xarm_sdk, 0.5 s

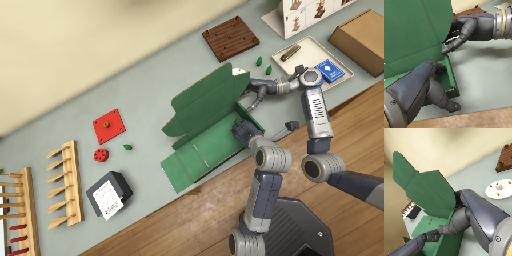R 614 -175 892, -4 98 -20, 100 5 2, 66, tips 15 6 124, 21 87 126, 4 87 126, -12 88 122, -28 90 109. L 512 -147 821, -1 -33 -94, -100 -1 1, 96, tips 15 8 123, 21 -106 124, 4 -107 125, -12 -109 120, -28 -104 102. Base. Camera 413 84 1484, 38 -9 -92, -62 -77 -18
right.set_servo_cartesian([613.9, -175.4, 892.3, 175.4, -78.2, 97.1])
right.set_gripper_position(588)
right.move_thumb(15.1, 5.9, 124.3)
right.move_index(20.6, 87.3, 125.7)
right.move_middle(4.0, 87.2, 125.6)
right.move_ring(-12.5, 87.9, 121.9)
right.move_little(-27.6, 89.9, 109.0)
left.set_servo_cartesian([511.6, -146.8, 821.3, 179.4, -19.5, -89.2])
left.set_gripper_position(850)
left.move_thumb(15.5, 8.1, 122.8)
left.move_index(21.1, -105.9, 124.1)
left.move_middle(4.3, -107.3, 124.8)
left.move_ring(-11.8, -108.8, 120.4)
left.move_little(-27.7, -104.3, 102.2)
base.move(0.0, 0.0, 0.0)

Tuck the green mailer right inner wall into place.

right.set_servo_cartesian([615.3, -153.3, 857.6, 176.8, -78.4, 95.8])
right.set_gripper_position(590)
right.move_thumb(15.2, 6.1, 124.3)
right.move_index(20.6, 87.5, 125.7)
right.move_middle(4.1, 86.6, 125.6)
right.move_ring(-12.4, 88.1, 121.9)
right.move_little(-27.4, 89.6, 108.6)
left.set_servo_cartesian([509.6, -146.0, 810.7, 177.8, -19.3, -88.8])
left.move_thumb(15.5, 7.9, 123.0)
left.move_index(21.1, -105.3, 124.3)
left.move_middle(4.4, -105.6, 125.8)
left.move_ring(-14.3, -102.9, 122.6)
left.move_little(-27.6, -104.5, 102.2)
base.move(0.1, -0.1, 0.0)
